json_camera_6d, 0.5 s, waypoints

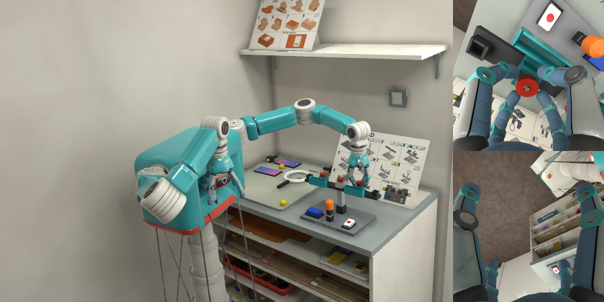R -12 129 1424, 11 93 34, 53 -34 78, 126, tips 0 -73 123, 72 0 123, 0 72 123, -72 0 123. L 527 123 1787, 11 94 34, -83 27 -49, 34, tips 0 23 123, 24 0 123, 0 -24 123, -24 0 123. Base. Camera 961, -11 -93 -34
{"right": {"position": [-0.012, 0.129, 1.424], "rotation": [-0.841, -0.097, 0.532, 0.529, -0.344, 0.776], "gripper": 0.126, "thumb": [0.000, -0.073, 0.123], "index": [0.072, 0.000, 0.123], "middle": [0.000, 0.072, 0.123], "ring": [-0.072, 0.000, 0.123]}, "left": {"position": [0.527, 0.123, 1.787], "rotation": [0.553, 0.223, -0.803, -0.826, 0.273, -0.492], "gripper": 0.034, "thumb": [0.000, 0.023, 0.123], "index": [0.024, 0.000, 0.123], "middle": [0.000, -0.024, 0.123], "ring": [-0.024, 0.000, 0.123]}, "base": [0.000, 0.000, 0.000]}

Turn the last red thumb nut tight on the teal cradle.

{"right": {"position": [-0.011, 0.129, 1.424], "rotation": [-0.841, -0.096, 0.532, 0.529, -0.344, 0.776], "gripper": 0.126, "thumb": [0.000, -0.073, 0.123], "index": [0.072, 0.000, 0.123], "middle": [0.000, 0.072, 0.123], "ring": [-0.072, 0.000, 0.123]}, "left": {"position": [0.527, 0.124, 1.787], "rotation": [0.982, -0.157, 0.107, 0.153, 0.323, -0.934], "gripper": 0.034, "thumb": [0.000, 0.023, 0.123], "index": [0.024, 0.000, 0.123], "middle": [0.000, -0.024, 0.123], "ring": [-0.023, 0.000, 0.123]}, "base": [0.000, 0.000, 0.000]}
